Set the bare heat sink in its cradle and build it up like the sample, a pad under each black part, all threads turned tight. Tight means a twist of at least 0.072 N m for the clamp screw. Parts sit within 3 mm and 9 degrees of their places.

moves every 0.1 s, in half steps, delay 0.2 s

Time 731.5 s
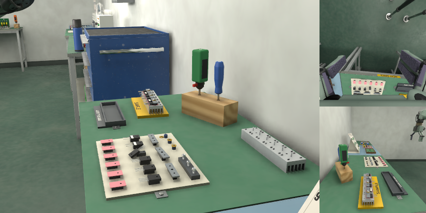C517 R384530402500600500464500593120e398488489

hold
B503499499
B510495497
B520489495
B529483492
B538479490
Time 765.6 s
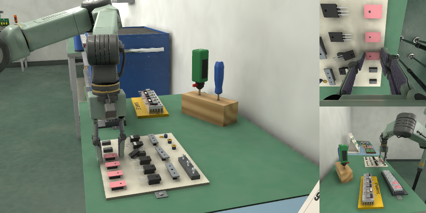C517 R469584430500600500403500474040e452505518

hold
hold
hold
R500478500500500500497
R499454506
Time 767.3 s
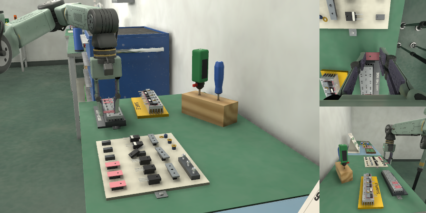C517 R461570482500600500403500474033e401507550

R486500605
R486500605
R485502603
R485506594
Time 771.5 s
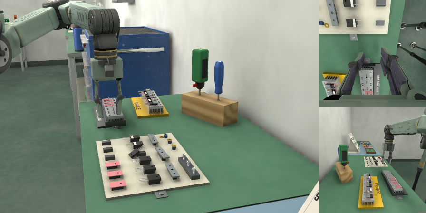C517 R464570467500600501403500475041e421503543

R517500392
R517500392
R517502392
R517504394
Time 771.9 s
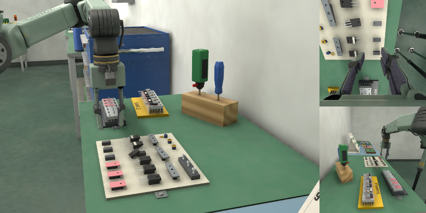C517 R468570444500600501403500475041e442500527

R514514408
R512526429
R508536459
R503536486
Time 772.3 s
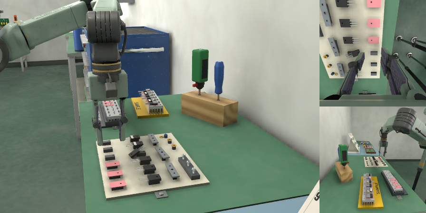C517 R471573423500600501403500475041e456500509

R501524498
hold
hold
hold
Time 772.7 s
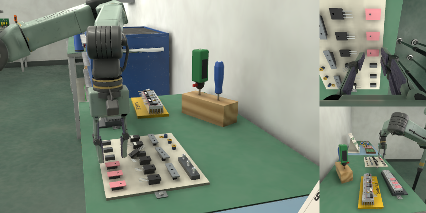C517 R472579419500600500403500475041e458503507

R500506500
R500512500
R500516500
R499518502
R500516500
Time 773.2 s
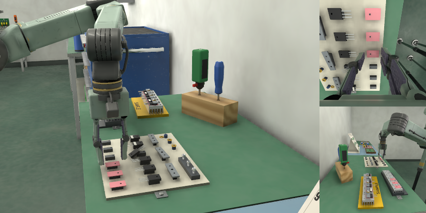C517 R472580419500600500403500475041e459504507

R500512500
R500508500
hold
R500500500
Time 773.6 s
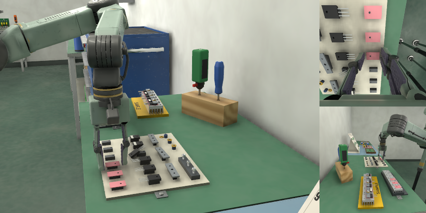C517 R472583419500600500403500475041e459505507

R500498500500500500490
hold
R500500500
hold
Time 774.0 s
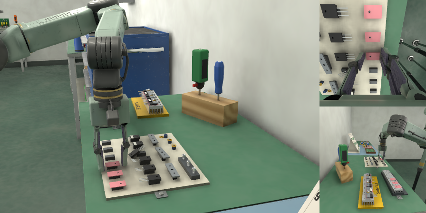C517 R472584419500600500403500475037e459505507

hold
R500500500500500500497
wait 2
R500478500
R499454506
R496438534
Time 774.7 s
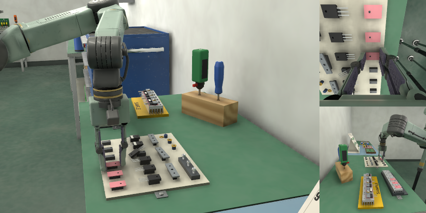C517 R472583419500600500403500475033e459504507

R489442564
R486464587
R485486603
R485498612
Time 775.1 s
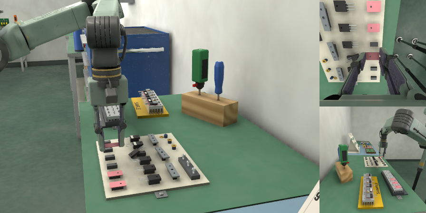C517 R470571428501600500403501475033e449499519

R484500613e409518588
R483500611
R484502609
R483502611
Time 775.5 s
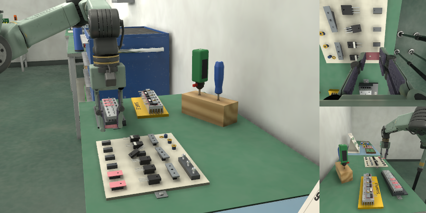C517 R467570452500600500403500475033e429502537

R483500611
R483500611
R484500609
R485500612
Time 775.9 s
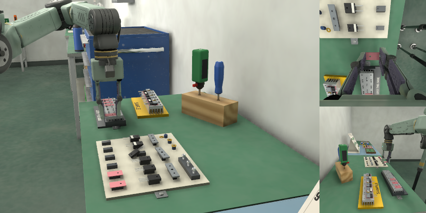C517 R463570476500600499403500475033e405506549

R485500607
R484502604
R486506596
R490514571
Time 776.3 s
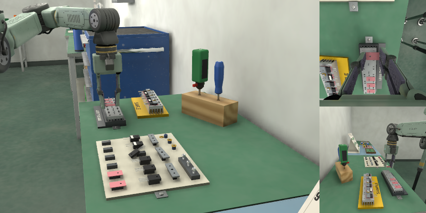C517 R459570499500600500403500475033e384510553

R494518542
R499514520
hold
hold
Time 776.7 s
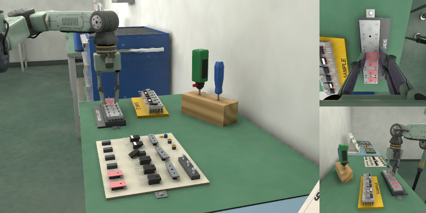C517 R457573512500600500403500475033e376513553

hold
R500504500
R498506499500498500500
R499512497
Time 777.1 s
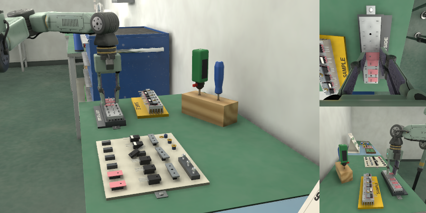C517 R457573513500600500403500475033e376513553

R501516498
R500516500
R500514500
R500510500
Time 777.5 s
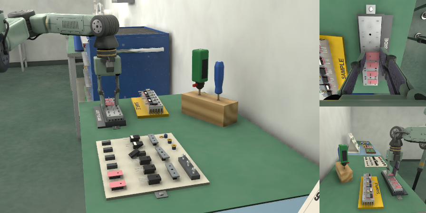C517 R457576512500600500403500474033e376515553

hold
hold
hold
R500500500500500500505
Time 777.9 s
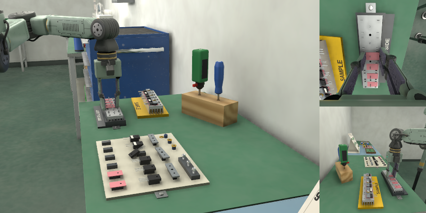C517 R457578512500600500403500474033e376515553

hold
hold
hold
hold
hold
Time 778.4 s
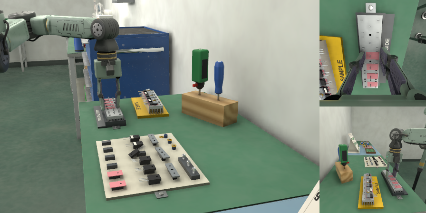C517 R457578512500600500403500474038e376515553

R500482496
R501464485500500500503
R508462454
R512474425
R516486407
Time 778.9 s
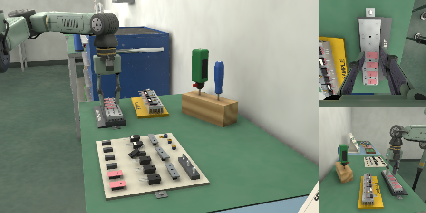C517 R458572508500600500403500474041e379512553

R516496403
R516500400
R515500397
R515500397
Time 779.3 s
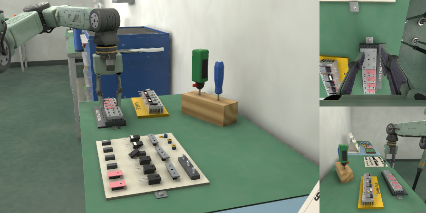C517 R461570487500600501403500474041e397507551

R516500398
R517500401
R516500398
R516500398
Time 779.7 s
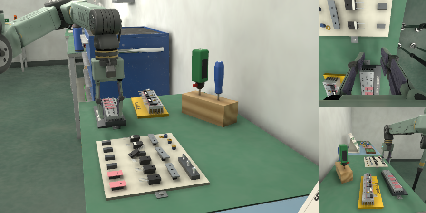C517 R465570465500600501403500474041e420503543

R516500400e592496435
R516500400
R516500398
R516500398
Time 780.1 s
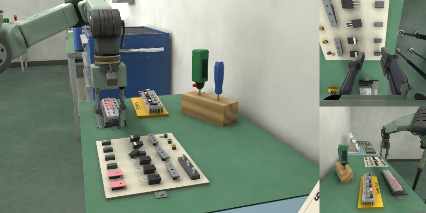C517 R469570444500600501403500474041e440501529

R516500398
R516502400
R515506406
R512516421
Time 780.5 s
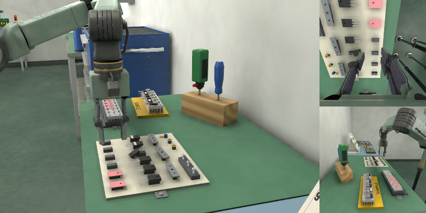C517 R472571422500600501403500474041e456499510

R510526438
R507534465
R502534488
R501524498
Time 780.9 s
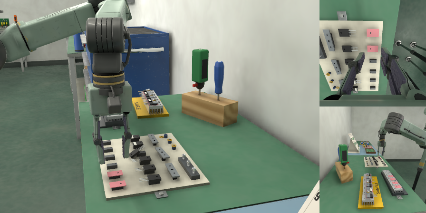C517 R475576408500600501403500474041e463502497

hold
hold
hold
R500506500
R500512500
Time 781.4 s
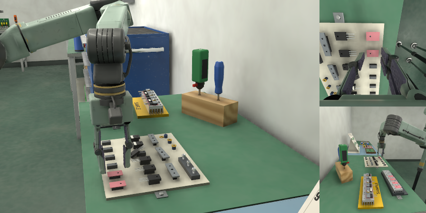C517 R475579408500600500403500474041e464503496

R500516500
R499518502
R499516502
R500512500
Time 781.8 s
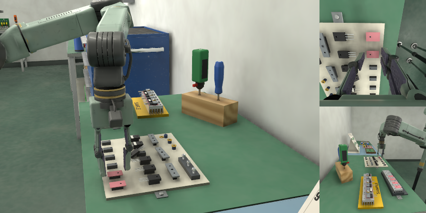C517 R475581408500600500403500474041e464505496

R501506498
R502504501
hold
R500500500
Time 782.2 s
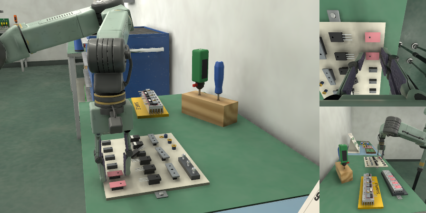C517 R475584408500600500403500474041e464506496

R498500499500500500490
hold
hold
hold
